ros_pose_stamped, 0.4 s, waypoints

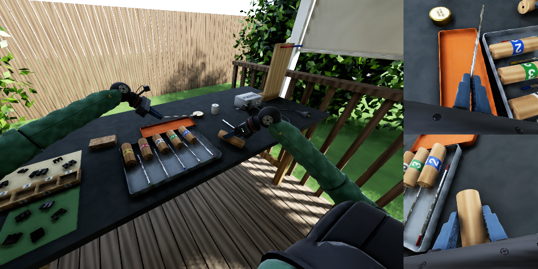R 597 -441 40, 60 47 -65, 44 -87 -22, 39. L 856 -180 90, -15 -70 -70, -94 32 -12, 5. Camera 138 -46 455, 72 -39 -57, -48 -88 0
right_pose: {position: {x: 0.5968, y: -0.4408, z: 0.0400}, orientation: {x: -0.892, y: -0.168, z: -0.374, w: 0.193}}
right_gripper: {position: 0.0390}
left_pose: {position: {x: 0.8555, y: -0.1797, z: 0.0904}, orientation: {x: 0.518, y: -0.762, z: 0.269, w: 0.280}}
left_gripper: {position: 0.0047}

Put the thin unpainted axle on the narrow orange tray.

right_pose: {position: {x: 0.5968, y: -0.4408, z: 0.0401}, orientation: {x: -0.892, y: -0.168, z: -0.374, w: 0.193}}
right_gripper: {position: 0.0000}
left_pose: {position: {x: 0.8597, y: -0.1474, z: 0.0675}, orientation: {x: 0.624, y: -0.685, z: 0.262, w: 0.268}}
left_gripper: {position: 0.0004}
